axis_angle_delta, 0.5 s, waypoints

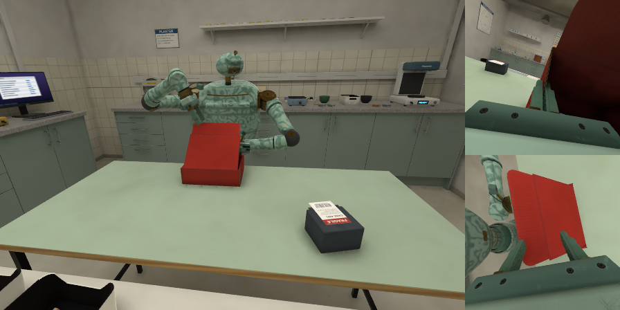R 506 -75 269, -3 43 -90, 100 1 -3, 70. L 512 108 127, 97 9 21, 7 -99 10, 2. Base. Camera 1530 220 487, -93 -13 -35, -13 99 -2

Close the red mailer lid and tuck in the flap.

right position: -1.0 2.3 -5.0; rotation: 0.00 0.07 -1.00 0.5
left position: 0.1 0.0 -0.1; rotation: -0.69 0.67 -0.26 0.4; gripper: 0.3
base: 0.0 0.0 0.0
